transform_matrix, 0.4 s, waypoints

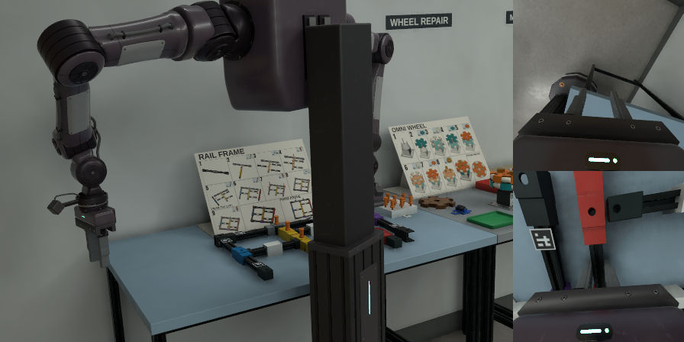R 92 -453 15, 0 0 -100, 47 88 0, 20. L 300 394 152, 0 0 -100, 98 -17 0, 44. Base. Camera -786 1098 602, 63 -74 -21, -77 -64 -6
right matrix: -0.885 0.466 0.003 0.092 0.466 0.885 -0.001 -0.453 -0.004 0.000 -1.000 0.015; gripper: 0.020
left matrix: 0.173 0.985 0.003 0.300 0.985 -0.173 -0.001 0.394 -0.001 0.004 -1.000 0.152; gripper: 0.044
base: 0.000 0.000 0.000

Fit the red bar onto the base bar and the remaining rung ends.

right matrix: -0.884 0.467 0.006 0.093 0.467 0.884 0.001 -0.451 -0.005 0.004 -1.000 0.014; gripper: 0.019
left matrix: 0.173 0.985 0.003 0.300 0.985 -0.173 -0.002 0.394 -0.001 0.003 -1.000 0.152
